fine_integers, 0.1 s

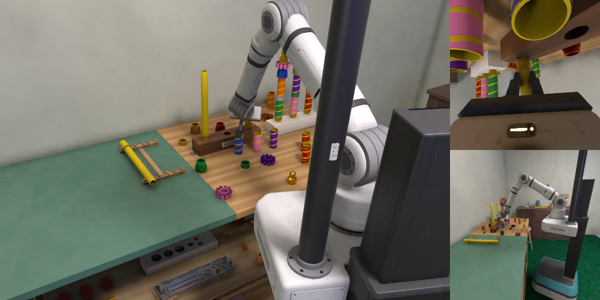R 744 114 872, 77 -28 -58, 34 94 0, 20. Base. Camera -639 410 1547, 85 -13 -50, -14 -99 1
74435,11380,87162,3826,21590,-1961,2049,0,0,0

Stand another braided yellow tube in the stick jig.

74395,11379,87172,3830,21595,-1940,3951,-1,0,0
